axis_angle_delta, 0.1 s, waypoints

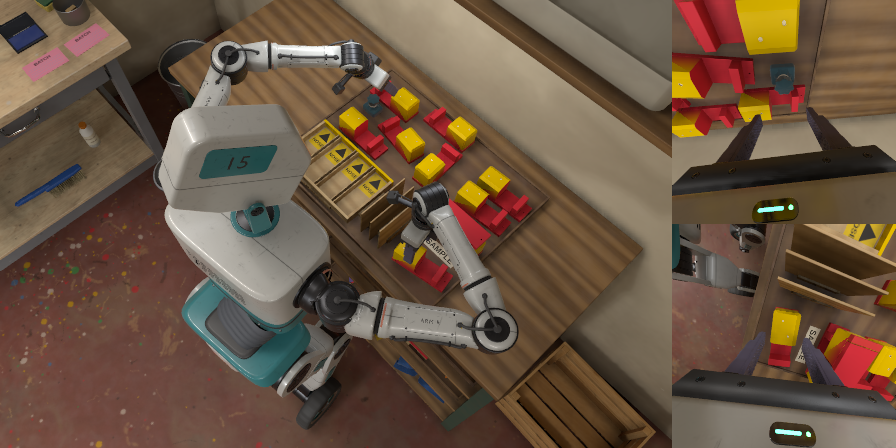R 345 -249 118, 0 0 -100, 100 5 0, 69. L 695 140 130, 53 -2 -85, 5 100 1, 83. Base. Camera -222 -484 1458, 33 29 -90, 64 -77 -2

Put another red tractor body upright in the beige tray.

right position: 0.0 -0.1 0.0; rotation: 0.03 0.48 0.88 0.4
left position: 2.3 -4.3 -0.7; rotation: -0.08 0.23 -0.97 3.4
base: 0.0 0.0 0.0
